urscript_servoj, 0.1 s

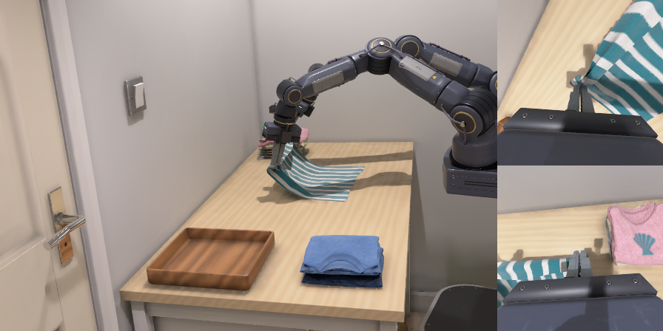R joints -32 73 -14 39 -13 48 17, 720 97 148, 50 13 -85, 26 -97 0, 2. L joints -19 67 -81 69 -119 -63 87, 622 386 117, 25 7 -97, -65 -72 -22, 3. Torso joints 482. Base. Camera -239 1929 634, 51 -81 -28, -86 -51 -8
servoj([-0.5575, 1.2711, -0.2520, 0.6771, -0.2315, 0.8319, 0.2991]) # right
rq_move(251) # right
servoj([-0.3340, 1.1711, -1.4182, 1.2038, -2.0787, -1.0977, 1.5245]) # left
rq_move(249) # left
set_torso([0.482])
set_base([0.000, 0.000, 0.0000])

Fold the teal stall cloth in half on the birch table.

servoj([-0.5485, 1.2917, -0.2481, 0.6406, -0.2293, 0.8338, 0.2941]) # right
servoj([-0.3245, 1.1761, -1.4154, 1.1869, -2.0720, -1.0875, 1.5283]) # left
rq_move(250) # left
set_base([0.000, 0.000, -0.0002])
